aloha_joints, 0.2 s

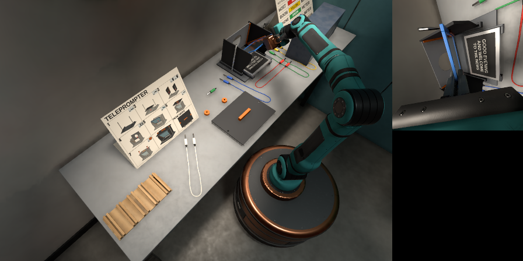R joints 55 -9 112 40 49 -153, 499 -435 200, 69 -14 -71, -69 14 -71, 5. Base. Camera 216 742 1058, 29 -46 -84, -85 -53 0
[0.961, -0.165, 1.953, 0.702, 0.863, -2.668, 0.04, 0.000, 0.000, 0.000]

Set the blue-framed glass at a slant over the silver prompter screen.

[0.925, -0.124, 1.962, 0.715, 0.806, -2.675, 0.00, 0.000, 0.000, 0.000]
